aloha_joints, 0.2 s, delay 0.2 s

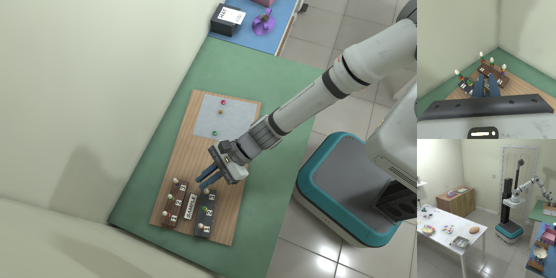R joints -54 47 101 -34 -28 -159, 442 618 157, 26 80 -54, 95 -31 0, 10. Torso joints 478. Camera 275 721 900, 30 -26 -92, -73 -68 -5
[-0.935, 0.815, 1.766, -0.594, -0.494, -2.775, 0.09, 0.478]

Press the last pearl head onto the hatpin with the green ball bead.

[-1.034, 0.860, 1.715, -0.471, -0.471, -2.839, 0.00, 0.478]
